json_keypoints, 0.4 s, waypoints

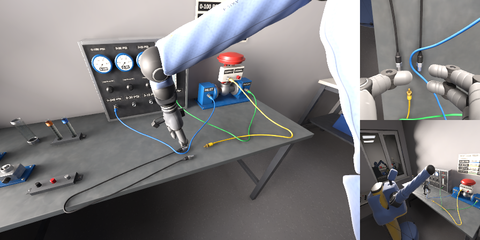R 594 -28 82, 8 -20 -98, 93 36 1, 26, tips 0 -25 158, 15 23 160, -15 23 160. Base. Head -3 36. Camera 143 -8 523, 81 -4 -59, -5 -100 0
{"arm": {"points": [584.1, -3.5, 199.2, 572.8, -35.7, 81.9, 615.4, -19.4, 82.2], "thumb": [0.0, -24.7, 158.4], "index": [15.2, 23.5, 160.0], "middle": [-15.2, 23.3, 160.3]}, "base": [0.0, 0.0, 0.000], "head": [-0.050, 0.629]}

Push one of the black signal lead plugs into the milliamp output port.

{"arm": {"points": [567.0, 45.9, 173.1, 556.5, 16.0, 55.2, 597.7, 35.8, 55.3], "thumb": [0.0, -25.1, 158.6], "index": [15.2, 23.9, 160.4], "middle": [-15.2, 23.7, 159.8]}, "base": [0.1, 0.0, 0.000], "head": [-0.048, 0.629]}
